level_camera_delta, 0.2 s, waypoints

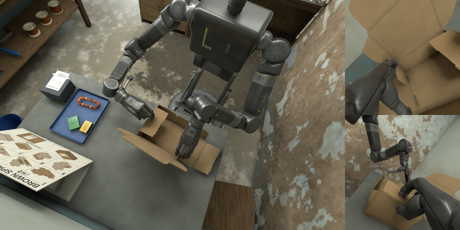R -84 810 355, 50 79 -34, 65 -61 -45, 26, tips 15 26 124, 24 67 125, 6 68 126, -10 40 66, -21 39 60. L 93 817 241, 3 100 6, 45 -7 89, 96, tips 15 33 108, 21 -128 109, 4 -128 110, -13 -128 107, -30 -122 87. Base. Camera 900, 4 91 41, 100 -4 0

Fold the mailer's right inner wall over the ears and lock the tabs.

R500501500500500500499t500499501i500500500m500498500r500500500l500500500 L504505506500500500500t500486509i500508505m500504502r500500500l500499499 B500500500
